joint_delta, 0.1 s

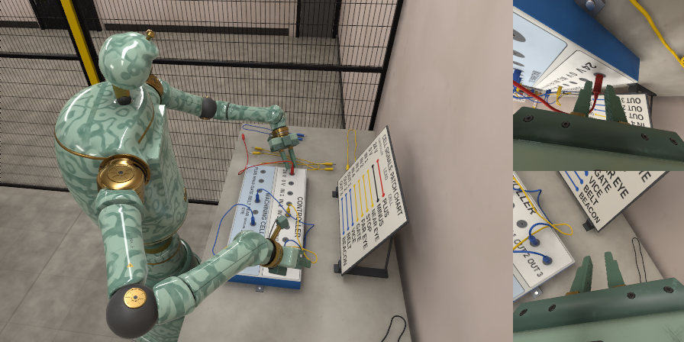R joints 81 83 -95 123 -144 45 -12, 479 -347 186, 68 18 -71, 66 -55 50, 22. L joints 44 34 -41 73 112 -76 138, 553 171 83, 19 -72 -67, 96 26 -1, 22. Torso joints 407. Base. Camera 309 -888 1024, 7 74 -67, 99 -12 -2

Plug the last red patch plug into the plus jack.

R500500500499501499500500 L523550502563538467560500 B500500500
